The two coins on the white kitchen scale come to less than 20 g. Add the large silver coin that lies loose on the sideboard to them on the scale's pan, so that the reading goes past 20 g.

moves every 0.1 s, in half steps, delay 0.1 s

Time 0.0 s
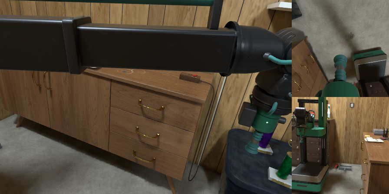C526 R562560324500600500462500408040e537514326

hold
R492500519
R478500547
R467500573
R460500588
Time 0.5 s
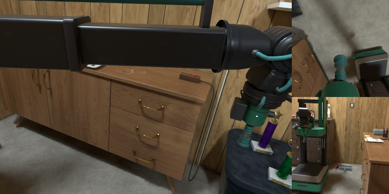C526 R559560331500600500462500408040e535514330

R458500598
R455500601
R456500599
R457500595
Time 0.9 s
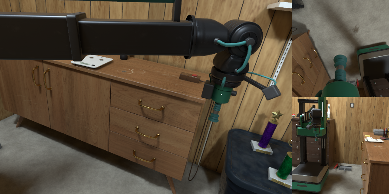C526 R550560352500600500462500408040e526514348

R456500599
R456502599
R458502598
R456502599
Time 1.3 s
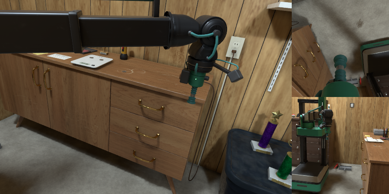C526 R540560374500600500462500408040e517514367

R456502597
R456502597
R456502599
R456502599
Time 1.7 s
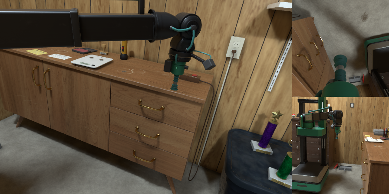C526 R531561395500600500462500408040e508515386

R458502600
R457502602
R456504599
R456504597
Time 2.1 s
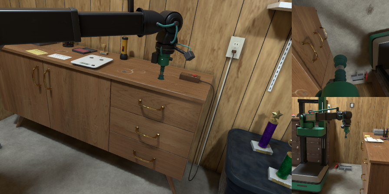C526 R522561418500600500462500408040e500515405

R456504597
R455504601
R455504601
R458504598
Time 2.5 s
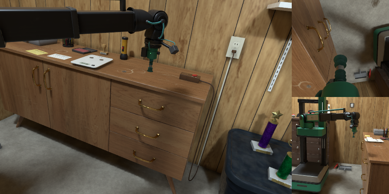C526 R512562439500600500462500408040e492516424

R458504598
R456506599
R456506597
R456506599
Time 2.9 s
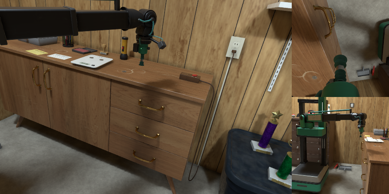C526 R503564461500600500462500408040e484517443

R458508598
R458510598
R456510597
R456510597
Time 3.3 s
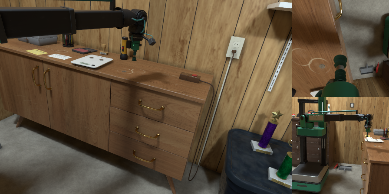C526 R494565483500600500462500408040e476518463

R459512594
R459514592
R466512577
R475508556
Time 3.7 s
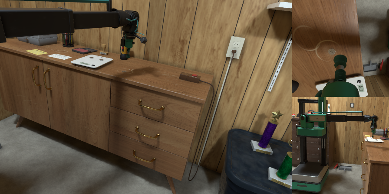C526 R485568503500600500462500408040e469521482

R485504534
R493502513
hold
hold
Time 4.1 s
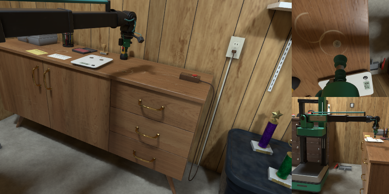C526 R482569509500600500462500408040e466522490

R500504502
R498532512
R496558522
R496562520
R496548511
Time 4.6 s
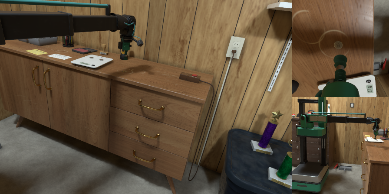C526 R482576512500600500462500408040e466528492

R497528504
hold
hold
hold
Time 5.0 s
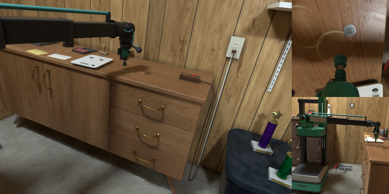C526 R481583513500600500462500408040e465534494

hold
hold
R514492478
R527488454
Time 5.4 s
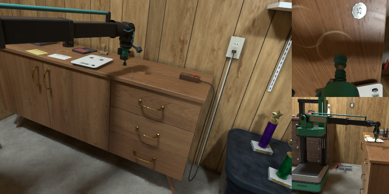C526 R481583513500600500462500408040e465534494

R534486442
R534490442
R530498451
R522504463
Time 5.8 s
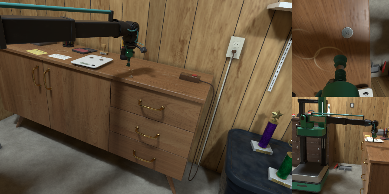C526 R488580502500600500462500408040e471532483

R509504484
hold
hold
R505506493
